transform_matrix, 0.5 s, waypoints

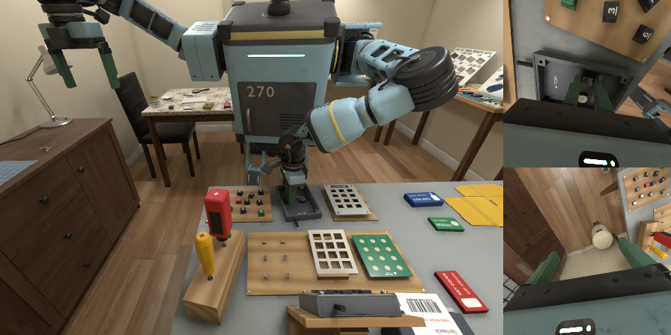R 407 -414 401, 0 0 -100, 0 100 0, 110. L 304 73 19, 0 1 -100, -96 -29 0, 24. Base. Camera 901 62 510, -83 -16 -53, -17 98 -3
right matrix: -1.000 0.000 0.000 0.407 0.000 1.000 0.002 -0.414 0.000 0.002 -1.000 0.401; gripper: 0.110
left matrix: 0.294 -0.956 0.001 0.304 -0.956 -0.294 0.009 0.073 -0.008 -0.004 -1.000 0.019; gripper: 0.024
base: 0.000 0.000 0.000

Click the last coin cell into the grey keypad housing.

right matrix: -1.000 0.000 0.001 0.407 0.000 1.000 0.000 -0.414 -0.001 0.000 -1.000 0.401
left matrix: 0.294 -0.956 -0.004 0.304 -0.956 -0.294 -0.002 0.073 0.001 0.005 -1.000 0.025; gripper: 0.000
